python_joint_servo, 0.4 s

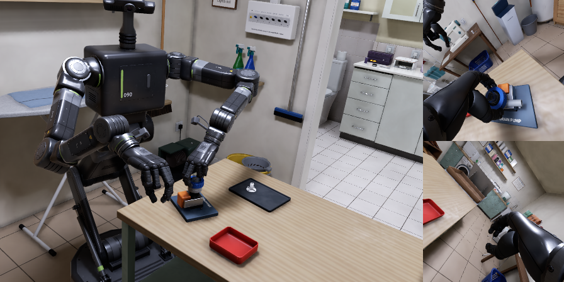R joints 44 31 -16 93 34 -64 -4, 646 -279 1025, 45 -4 -89, 85 31 42, 22, tips 15 28 124, 24 65 125, 6 65 125, -10 40 66, -21 39 60. L joints 89 28 -101 92 99 -42 -19, 469 -8 911, 0 0 -100, -21 98 0, 51, tips 15 -14 124, 24 -79 125, 6 -81 125, -10 -42 57, -22 -42 51. Torso joints 310. Base. Camera 1329 -766 1541, -67 63 -39, 66 75 9
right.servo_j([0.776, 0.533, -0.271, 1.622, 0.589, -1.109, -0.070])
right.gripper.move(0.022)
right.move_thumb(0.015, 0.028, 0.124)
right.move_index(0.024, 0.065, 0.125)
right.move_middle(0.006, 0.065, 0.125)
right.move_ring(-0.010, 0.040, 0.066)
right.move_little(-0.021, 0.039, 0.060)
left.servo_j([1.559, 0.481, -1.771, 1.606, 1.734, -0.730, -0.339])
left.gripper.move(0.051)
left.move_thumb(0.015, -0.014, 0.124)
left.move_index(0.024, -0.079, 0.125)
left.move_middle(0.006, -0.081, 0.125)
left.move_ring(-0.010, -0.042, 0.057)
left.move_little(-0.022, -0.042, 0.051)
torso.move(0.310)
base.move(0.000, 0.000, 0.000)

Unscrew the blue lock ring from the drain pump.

right.servo_j([0.775, 0.532, -0.272, 1.624, 0.587, -1.110, -0.068])
right.move_ring(-0.010, 0.040, 0.067)
right.move_little(-0.020, 0.039, 0.060)
left.servo_j([1.612, 0.485, -1.846, 1.808, 1.078, -0.783, 0.760])
left.gripper.move(0.035)
left.move_thumb(0.017, -0.036, 0.120)
left.move_index(0.022, -0.064, 0.123)
left.move_middle(0.006, -0.065, 0.122)
left.move_ring(-0.010, -0.044, 0.056)
left.move_little(-0.022, -0.041, 0.051)
